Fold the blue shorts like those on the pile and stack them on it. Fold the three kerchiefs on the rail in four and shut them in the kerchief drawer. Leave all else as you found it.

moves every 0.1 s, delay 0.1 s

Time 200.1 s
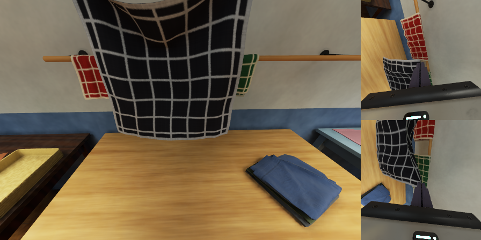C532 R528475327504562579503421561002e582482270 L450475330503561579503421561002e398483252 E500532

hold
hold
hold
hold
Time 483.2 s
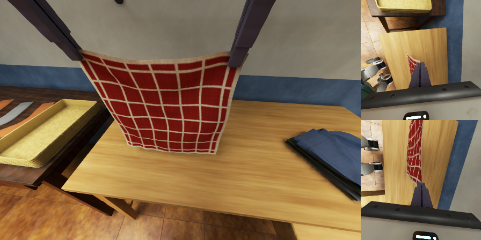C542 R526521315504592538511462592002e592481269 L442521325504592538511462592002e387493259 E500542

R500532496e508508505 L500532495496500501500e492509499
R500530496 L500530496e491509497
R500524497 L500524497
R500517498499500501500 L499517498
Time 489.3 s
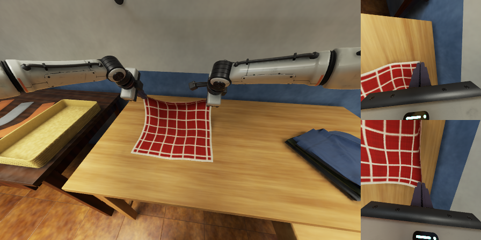C542 R535586383507576564508436576002e588516296 L450586393507577564509436576002e401522290 E500542

R502503485501500500500e506496496 L501503485
R501505481e507495495 L501504481501500500500
R501505480501501500500 L500505480
R501505480 L500505480501500500500e489496491
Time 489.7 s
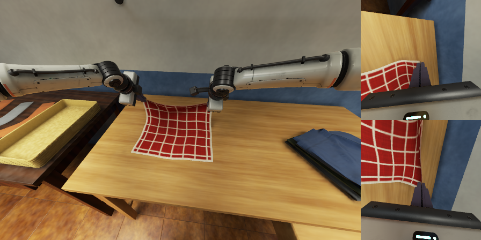C542 R535588376507576565508435575002e591514294 L451587386508575565509434575002e397522287 E500542

R501506479501500499500 L500506480
R501506480 L500506480501500499500
R500506480501500500500 L499507480
R499507480 L499507480501500500500
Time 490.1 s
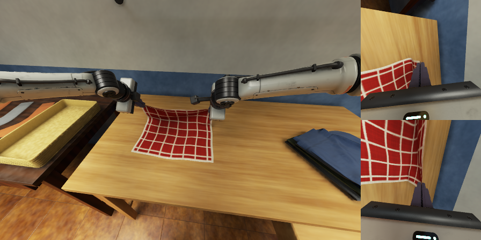C542 R536590367508575566508433574002e594514292 L451590377508574566508433574002e392521283 E500542

R499507480501501500500 L499506480501500500500
R499507480 L499506480501500500500
R498507480502500500500e499500500 L498507480501500500500
R497507481e499499500 L498508480502500500500
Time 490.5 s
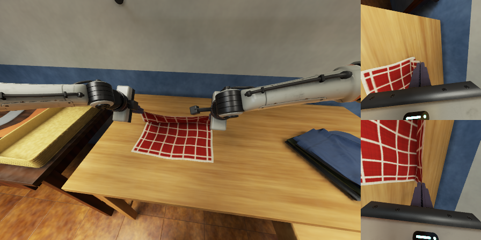C542 R535593358508573567509432573002e596515292 L450593368508573568508432573002e388523279 E500542

R497507481501500499500 L498508481
R497509481501500499500 L498509482501500499500
R498511481 L498510482
R498511482 L498511482e494504494
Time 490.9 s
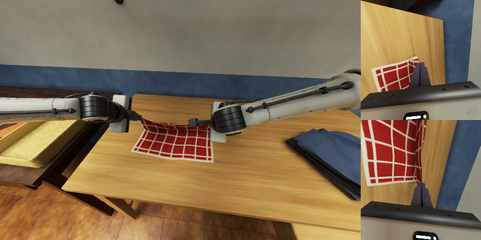C542 R534596349508572569508430571002e596515292 L449596359509572569508430571002e383525275 E500542

R498511483501501500500 L498512483501500500500e494504494
R497512483 L498512485
R497513483 L498513485
R498513483 L497513484
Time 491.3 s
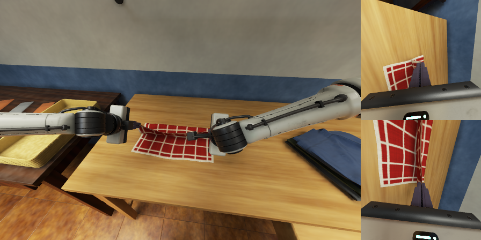C542 R533601342509571570509430571002e594518294 L449601352509571570508429570002e380528272 E500542

R498513483 L498513484501501500500
R498513484501500500500e490507506 L498513484
R498514483 L498513485
R497513483 L498514485
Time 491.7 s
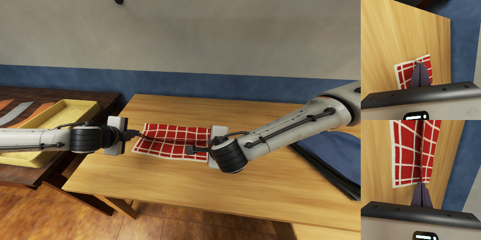C542 R532608334509571570509429570002e591522296 L448608345509570570508429570002e378532270 E500542

R498514484 L498514485
R498513485500501500500 L498513486
R498511487 L499511488500501500500
R499508492 L499508492
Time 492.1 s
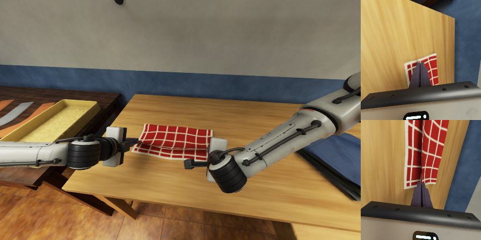C542 R532613327510571570510429570002e588527299 L447614339509570570508429570002e376536268 E500542

R500505496 L499505496
hold
hold
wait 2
R500502498 L500502499
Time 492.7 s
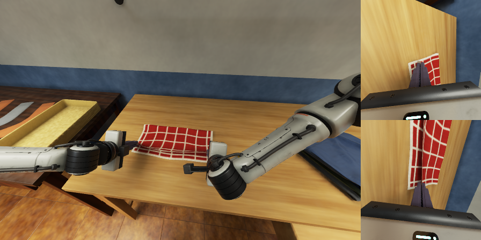C542 R531615326510571570510429570002e586529299 L447615337510571570509429570002e375537267 E500542

R499505496 L500505497500500501500
R499507494 L500507497500501501500
R499506495500501499500 L500506498
R500503497 L499503498
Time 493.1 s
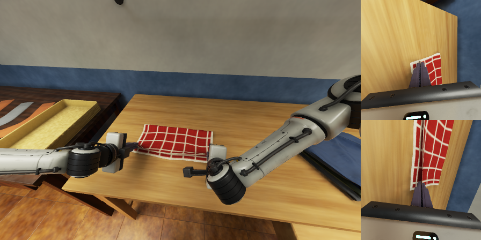C542 R531617324510571570510429570002e585531300 L447617336510571570510429570002e376538267 E500542

R500501499 L499501499
hold
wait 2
R500499500500500501510 L500499500500500500510
R500498500500500501512 L500498500500500500512
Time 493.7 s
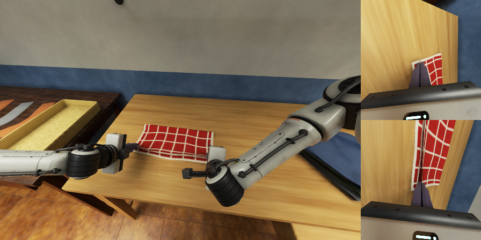C542 R531618323511571570510429570002e584532300 L447618336510571570510429570002e375539267 E500542

R500497500 L500497501
R500497500500500500518 L500497501500500500518
R500497500 L500497500
R500498500 L500497500
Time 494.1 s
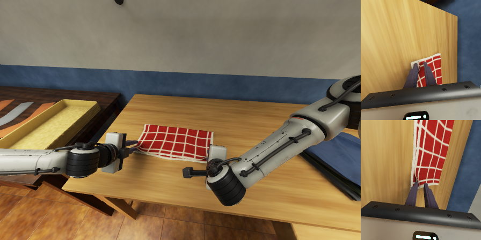C542 R531617323510571570510430570020e585531300 L447617336510571570510429570020e375538266 E500542

hold
hold
hold
R499497495499500500500 L499498494498501500500
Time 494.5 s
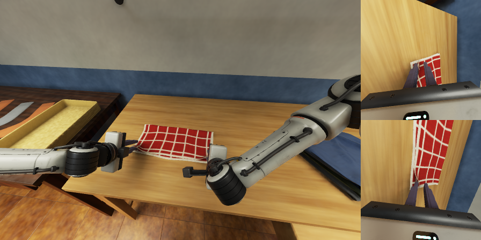C542 R531616323510571570510430570020e585531300 L447616336510571570510429570020e375538266 E500542

R498494489497500501500e501492499 L498495489496501500500
R498488486492500501500 L498489486492500501500e498485495
R498482486488500501500 L498483485488500502500e501477498
R499478488487500502500 L499478487486500503500
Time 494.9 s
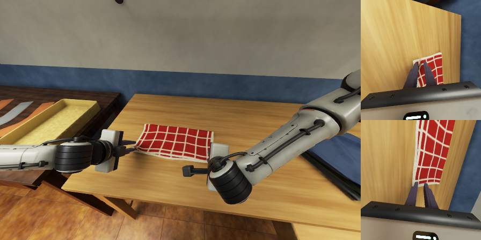C542 R531612319509577563511436576020e587527299 L446612331510577563511436576020e374534264 E500542

R499477490486501503503 L499477490486500503503
R499480493487504503500 L500480494487504503500
R499483496490507503506 L500483496489508503506
R499486497492511504500 L501486499492511503500
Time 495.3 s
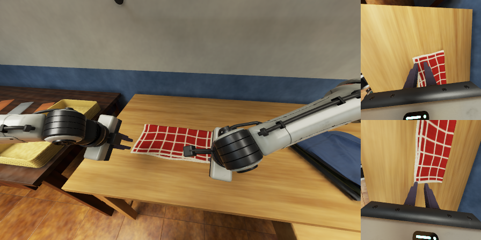C542 R530603315508588547516452586026e594518294 L446603328508588547517453586026e375525264 E500542

R499487498493514504503 L502488501494514504503
R499489498494515503500 L503488503494516504500
R498490498495515503503 L503489505494516504503
R498490498495515504500 L503490506495515504500
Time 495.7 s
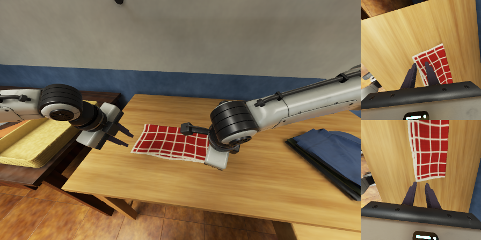C542 R530597314512593536537462585032e595516293 L447597328512593535538463585032e376520264 E500542

R498490499495514504504e498494499 L504491508495515504504e509490509
R498491499494514503500 L504492510494515503500
R497492499494515503503 L504492512494515503503
R497494499494515504500 L504493514495516504500
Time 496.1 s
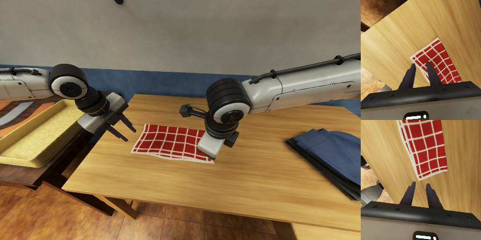C542 R528593313514596525557472578039e593514293 L448593332514596524558472576039e380517269 E500542

R497495500495514504504 L505495515495516504504
R496496501495514503500 L506496517495515504500
R495497501495514503500 L505497518495515503500
R496499501496512503500 L504499516496512503500
